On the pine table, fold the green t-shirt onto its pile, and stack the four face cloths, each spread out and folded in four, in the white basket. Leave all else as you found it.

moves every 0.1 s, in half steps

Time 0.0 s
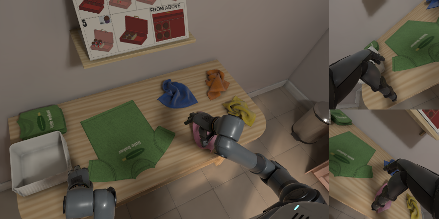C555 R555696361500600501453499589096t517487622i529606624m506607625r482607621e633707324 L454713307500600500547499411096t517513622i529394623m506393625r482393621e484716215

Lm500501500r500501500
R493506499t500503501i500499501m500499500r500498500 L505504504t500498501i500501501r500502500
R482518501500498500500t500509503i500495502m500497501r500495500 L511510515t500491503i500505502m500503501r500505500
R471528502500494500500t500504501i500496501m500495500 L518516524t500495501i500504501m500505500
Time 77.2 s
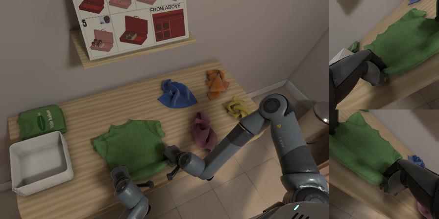C555 R531744348500600500450500587005t517537623i525558624m506559625r486558621e610641354 L484744323500600500546500411004t517462623i525441625m506442624r486442621e461697216

R502500496m500503500r500504500 L502500496t499510501r500496500
R502500496t500490500i501506500m500508499r499506500 L502500495t500510501i501494500m500494500r499494500
R502500495t500496500m500505500r500504500 L502500495t500505500i500495500m500496500r500495500
R502500495t500497500i500504500m500505500r500505500 L502500496t500503500i500495500m500496500r499494500
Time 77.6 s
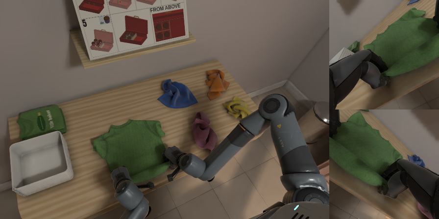C555 R532745346500600500450500587022t517527624i525565624m506566624r486564621e610641354 L484745322500600500546500411021t517473624i525435625m506435625r486436621e462697215

R502500496t500497500i500505500m500504500r499506500 L502500496t500503500i500495500m500495500r499494500
R502500496t500496500i501506500m500505500r499506500 L502500496t500504500i500496500m500495500r500495500
R502500495t500495500i501506500m500506500r499507500 L502500496t500505500i500495500m500495500r500495500
R502500495t500496500r500504500 L502500496t500504500m500496500
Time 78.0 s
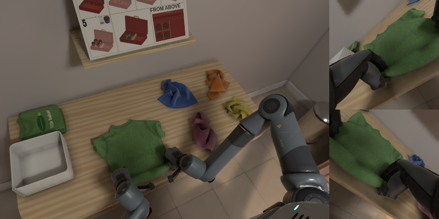C555 R532745346500600500450500587033t517523624i526572624m506571624r485572621e610641354 L485745321500600500546500411031t517477624i526429625m506430625r485429621e462697215

R502500496t500496500i500504500m500504500r500504500 L502500496t500504500i500496500m500495500r500496500
R502500496t500495500i500504500m500504500r500504500 L502500496t500504500i500496500m500496500r500496500
Ri500504500m500505500r500504500 L501500497t500504500i500496500m500495500r500496500
Rt500495500i500504500m500504500r500504500 L501500497t500505500i500496500r500496500
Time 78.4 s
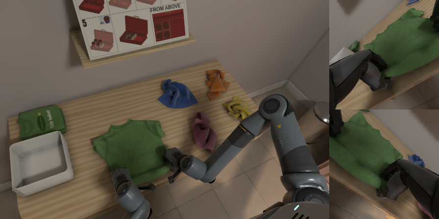C555 R532745345500600500450500587042t517518624i526576624m506577624r485577621e610641354 L485745320500600500546500411040t516481624i526425625m506424625r485424621e462697214

Rt500493500i501507500m500507500r499507500 Lt500508500i501492500m500493500r499492500
Lm500494500
R502500499
Ri500501500r500501500 Li500499500
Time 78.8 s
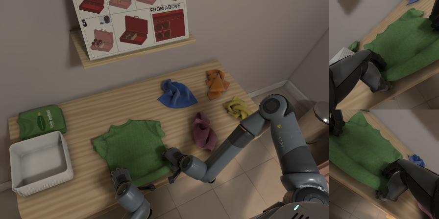C555 R533745345500600500450500587054t517512624i527582624m506582624r484583621e610641354 L485745320500600500546500411054t516488624i527418625m506418625r484417621e462697214

R500500500
R500498500 L499498498
R500492500 L499494498
R501486502 L499486498
R501480502 L498478501e490488503
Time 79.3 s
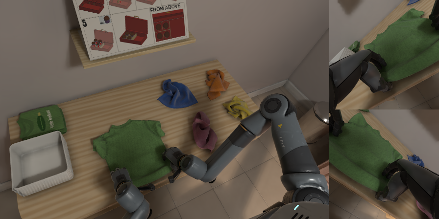C555 R533743345500600500450500587055t517511624i527582624m506583624r484583621e611640354 L485743320500600500546500411054t516489624i527418625m506418625r484417621e461697214

R501474502 L497472499
R503470501 L496470500
R504468502e511474496 L495470498
R504470502e511472496 L495470498
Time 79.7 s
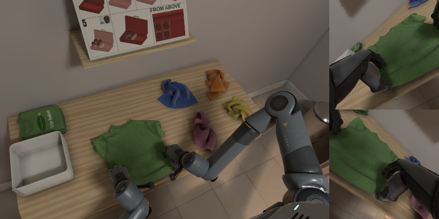C555 R533737345500600500450500587055t517511624i527582624m506583624r484583621e613636353 L484737320500600500546500411054t516489624i527418625m506418625r484417621e459694214

R504472507e517474497 L493470499
R505472509500498500500e518478495 L489470501499502498500
R506470515500496500500e524476493 L480470502500504500500
R510470522498496501500e530474492 L474468503500506500500
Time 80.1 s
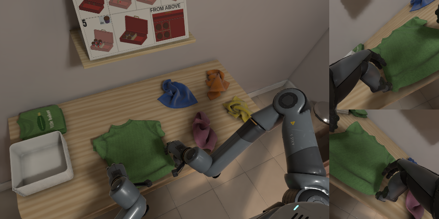C555 R534731347500600500449500586055t517511624i527582624m506583624r484583621e617631352 L481731320500600500545500411054t516489624i527418625m506418625r484417621e457691214

R511466528498494501500 L468464504500508500500
R513466532500492500500 L462464506500508500500
R513464536500490500500 L457464506500510500500
R515464540500490500500 L453464506500512500500
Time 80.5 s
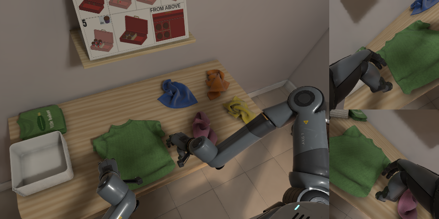C555 R537723354500600500444500583055t517511624i527582624m506583624r484583621e626625350 L473723321500600500539500408054t516489624i527418625m506418625r484417621e454683212

R515464542500490500500 L453464506500512500500
R515468540500490500500e544492484 L453466506500512500500
R515470540500490500500e542498485 L451468507500512500500
R515470540500490500500 L454470508500510500500
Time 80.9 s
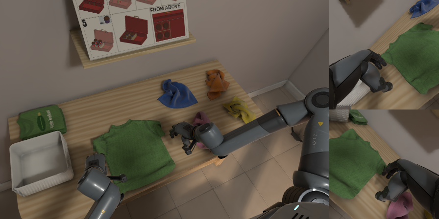C555 R540716363500600500438500578055t517511624i527582624m506583624r484583621e635622346 L463716322501600500530499405054t516489624i527418625m506418625r484417621e451676211

R512472537500490500500 L458472508501510502500
R511476531500492500500 L465476506501510502500
R510480526500494500500e522500490 L470478503500508500500
R507482521500496500500e519506494 L476482502500506500500
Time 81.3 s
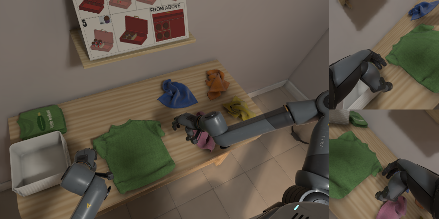C555 R543710370500600500433500574055t517511624i527582624m506583624r484583621e640621343 L455711324500600500524500403054t516489624i527418625m506418625r484417621e449671210

R504490511500496500500e512506498 L485490502
R503496505
hold
L500500500
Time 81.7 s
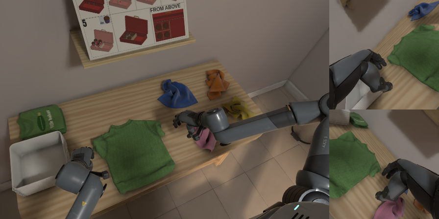C555 R544709372500600500432500573055t517511624i527582624m506583624r484583621e642621343 L453709324500600500522500403054t516489624i527418625m506418625r484417621e449670210

hold
B505500500
B518500500
B534500500
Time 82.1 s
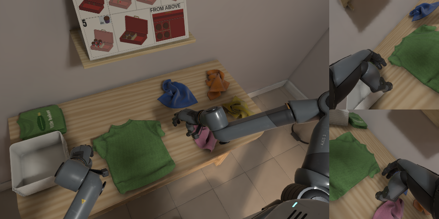C555 R542708375499600501432499573055t517511624i527582624m506583624r484583621e641621346 L451708327500600501522501403054t516489624i527418625m506418625r484417621e448670213

B546500500
B550500500
B546500500
B535500500
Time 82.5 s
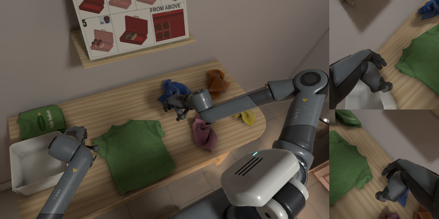C555 R531710395500600499432500573055t517511624i527582624m506583624r484583621e631621363 L441710347500600499522499403054t516489624i527418625m506418625r484417621e438670231

B519500500
hold
hold
hold
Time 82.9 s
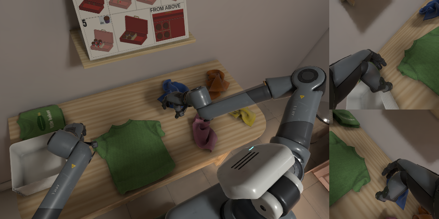C555 R531709396500600500432500573055t517511624i527582624m506583624r484583621e629621368 L440709348500600500522500403054t516489624i527418625m506418625r484417621e436670235

hold
R498502504
hold
hold
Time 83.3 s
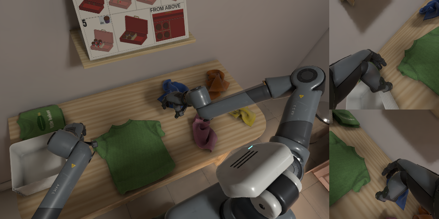C555 R530709397500600500432500573055t517511624i527582624m506583624r484583621e629621368 L440709349500600500522500403054t516489624i527418625m506418625r484417621e436670235

hold
hold
hold
L502504503500506500500
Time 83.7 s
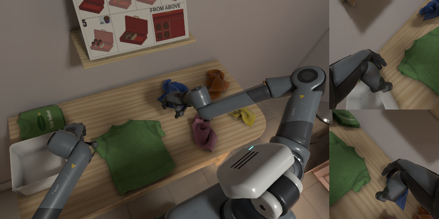C555 R530709397500600500432500573055t517511624i527582624m506583624r484583621e629621368 L440709349500600500522500402054t516489624i527418625m506418625r484417621e436670235

L505508504500512500500
L507510508500518500500
L508512509500520500500
L507516512500524500500
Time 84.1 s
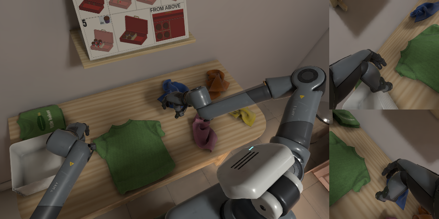C555 R530709396500600500432500573055t517511624i527582624m506583624r484583621e629621368 L441712350500600500509500400054t516489624i527418625m506418625r484417621e436670236

L507518512500526500500
L510516513500528500500
L510518513500528500500
L511518515502530499500
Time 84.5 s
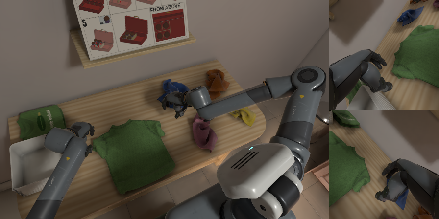C555 R530709396500600500432500573055t517511624i527582624m506583624r484583621e629621368 L443716353500600500487500401054t516489624i527418625m506418625r484417621e436672240

L511520515500530500500
L511520515500530500500
L508520514500528500500
L510520513500528500500
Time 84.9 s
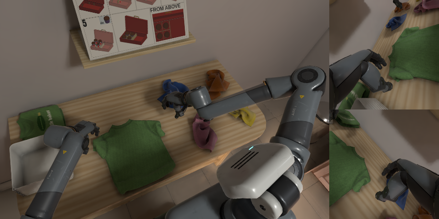C555 R530709396500600500432500573055t517511624i527582624m506583624r484583621e629621368 L445720357500600500466500406054t516489624i527418625m506418625r484417621e436674245

L509520511500526500500
L508518509500524500500
L507518508500522500500
L507518508500520500500
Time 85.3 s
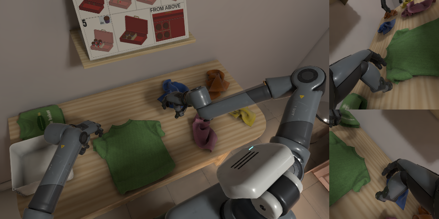C555 R530709396500600500432500573055t517511624i527582624m506583624r484583621e629621368 L447724359500600500449500414054t516489624i527418625m506418625r484417621e436677250

L506518506500518500500
L507518505500516500500
L506518503500516500500
L505518504500514500500
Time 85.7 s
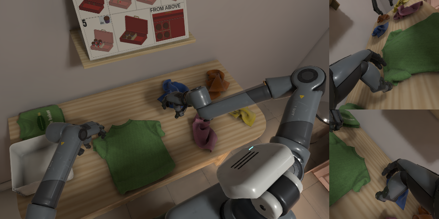C555 R530709396500600500432500573055t517511624i527582624m506583624r484583621e629621368 L449728360500600500439500421054t516489624i527418625m506418625r484417621e437679254

L503516505500512500500
L505512504501510502500
L504510502500508500500
hold
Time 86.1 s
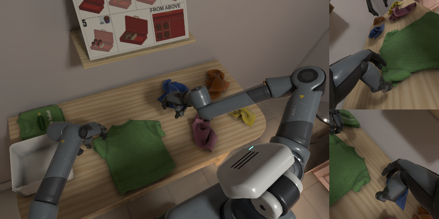C555 R530709396500600500432500573055t517511624i527582624m506583624r484583621e629621368 L449731361500600500433500425054t516489624i527418625m506418625r484417621e437681256

L500502500500502500500
hold
hold
L500506500
L500516500
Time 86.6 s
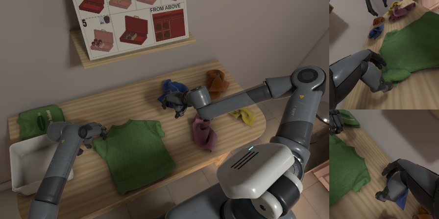C555 R530709396500600500432500573055t517511624i527582624m506583624r484583621e629621368 L449732361500600500433500426054t516489624i527418625m506418625r484417621e438681256

L501524497
L502526499
L502528499
L502530499
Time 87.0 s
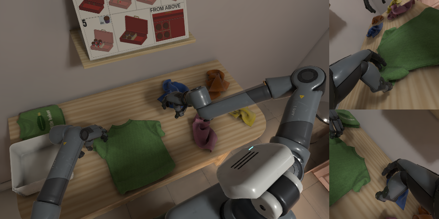C555 R530709396500600500432500573055t517511624i527582624m506583624r484583621e629621368 L449737360500600500433500426054t516489624i527418625m506418625r484417621e439683256

L502530499
L502526499
L500518500
L500512500
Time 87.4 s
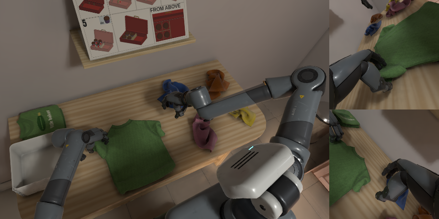C555 R530709396500600500432500573055t517511624i527582624m506583624r484583621e629621368 L450743360500600500433500426054t516489624i527418625m506418625r484417621e440685257

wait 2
Lm500501500r500501500
L500500500
Lt500498500i500503500m500503500r500503500
Lt501495500m500501500r501506500
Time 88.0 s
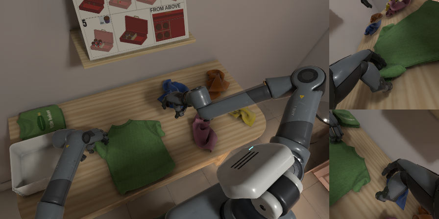C555 R530709396500600500432500573055t517511624i527582624m506583624r484583621e629621368 L450744360500600500433500426052t516488624i527419625m506419625r484419621e440685257

Lt500498500i500502500m500502500r500502500
Lt501495500i500503500m500502500r500505500
Lt500498500m500503500r500501499
Lt500497500m500501500r500505499
Lt500490499i500506499m500503499r500504500
